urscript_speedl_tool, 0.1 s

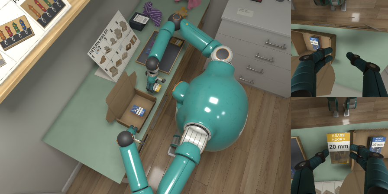R -5 1053 591, 1 100 0, -46 1 -89, 51, tips 0 -35 145, 12 33 147, -12 33 146. L -136 1013 255, -4 95 30, -43 26 -87, 35, tips 0 26 146, 12 -25 147, -12 -25 147. Base. Camera 2032, -5 90 44, 100 5 0

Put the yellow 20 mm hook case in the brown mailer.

speedl(in_tool([-0.050, 0.224, 0.014, 0.00, 0.00, 0.00]), a=5) # right
rq_move(182) # right
set_thumb([0.000, 0.000, 0.000]) # right
set_index([0.000, 0.000, 0.000]) # right
set_middle([0.000, 0.000, 0.000]) # right
speedl(in_tool([0.000, 0.000, 0.000, 0.00, 0.00, 0.00]), a=5) # left
rq_move(185) # left
set_thumb([0.000, 0.000, 0.000]) # left
set_index([0.000, 0.000, 0.000]) # left
set_middle([0.000, 0.000, 0.000]) # left
set_base([0.000, 0.000, 0.00])
